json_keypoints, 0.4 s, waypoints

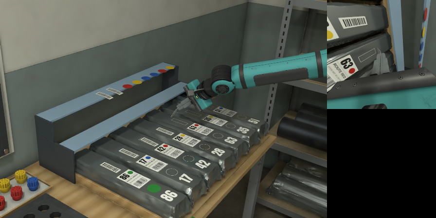R 823 -31 140, 69 -21 -69, 66 -21 72, 0. Camera 509 1312 782, 25 -87 -43, -95 -30 5
{"arm": {"points": [740.1, -5.6, 222.3, 816.6, -29.3, 132.4, 829.7, -33.4, 146.8]}}

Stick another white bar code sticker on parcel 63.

{"arm": {"points": [736.7, -9.4, 214.5, 812.2, -33.3, 123.8, 825.5, -37.4, 138.1]}}
